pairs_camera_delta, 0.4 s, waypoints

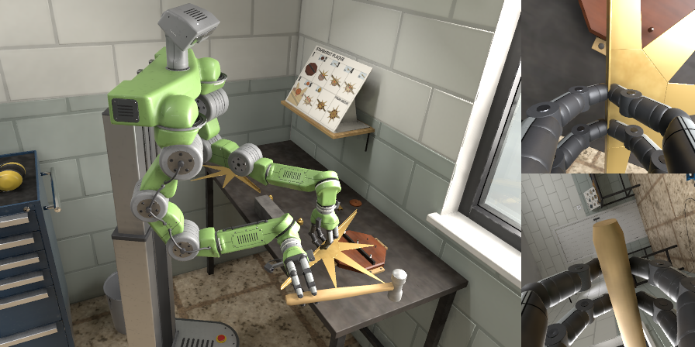R 121 313 1117, 19 58 -79, 22 76 61, 17, tips 18 -9 146, 18 24 146, -18 32 146, -18 -2 143. L 222 247 1528, 3 84 53, 78 32 -54, 0, tips 19 5 146, 18 -6 146, -18 -6 145, -18 5 145. Base. Camera 1864, 5 -88 -48

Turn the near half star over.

R: position x=+0 y=-2 z=+0 rotation rx=+0.3 ry=+1.1 rz=-2.0 grip=-16 thumb thumb_x=+2 thumb_y=+33 thumb_z=-21 index index_x=-3 index_y=-46 index_z=-27 middle middle_x=-2 middle_y=-55 middle_z=-34 ring ring_x=-3 ring_y=+29 ring_z=-20 | L: position x=+1 y=+2 z=+3 rotation rx=-1.0 ry=+17.9 rz=+12.2 grip=+1 thumb thumb_x=+0 thumb_y=-32 thumb_z=-24 index index_x=+0 index_y=+46 index_z=-39 middle middle_x=+0 middle_y=+42 middle_z=-36 ring ring_x=+0 ring_y=-41 ring_z=-34 | base forward=+0 left=+0 turn_left=+0.0
